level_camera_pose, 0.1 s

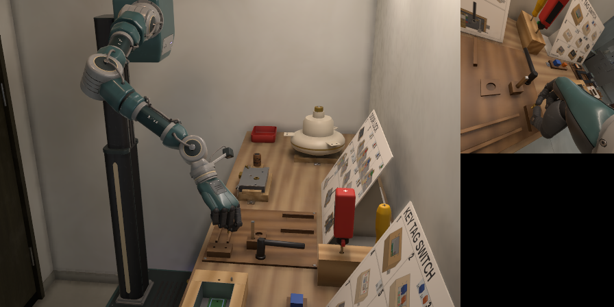R -22 640 1166, 1 100 -2, 66 -2 -75, 0, tips 18 39 106, 18 57 108, 6 45 63, -10 43 56, -22 42 51. Base. Camera 693, -1 35 94, 100 2 0
R495660542501600498566498425000t500500500i500500500m500500500r500500500l500500500 B500500500

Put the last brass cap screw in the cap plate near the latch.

R498656554500600499576499435000t501504498i501496497m500501499
